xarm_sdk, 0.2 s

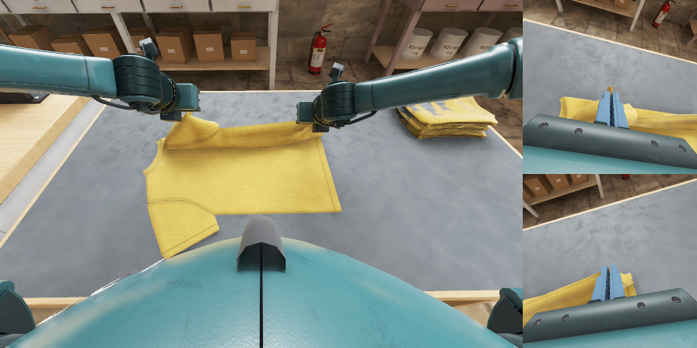R 591 -140 912, 71 1 -70, 0 -100 -1, 4. L 562 187 969, 72 0 -70, 0 -100 0, 3. Base. Head 0 52. Camera 104 0 1281, 62 0 -79, 0 -100 0
right.set_servo_cartesian([591.2, -139.6, 911.8, -179.2, -45.3, -0.4])
right.set_gripper_position(27)
left.set_servo_cartesian([562.4, 186.7, 969.2, 179.9, -45.8, 0.3])
left.set_gripper_position(24)
base.move(0.0, 0.0, 0.0)
head.move(0.0, 51.9)

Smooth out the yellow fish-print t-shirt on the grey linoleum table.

right.set_servo_cartesian([599.6, -139.6, 913.2, -179.3, -42.8, -0.4])
right.set_gripper_position(0)
left.set_servo_cartesian([578.5, 187.7, 972.3, 180.0, -44.8, 0.3])
base.move(-0.1, 0.1, 0.0)
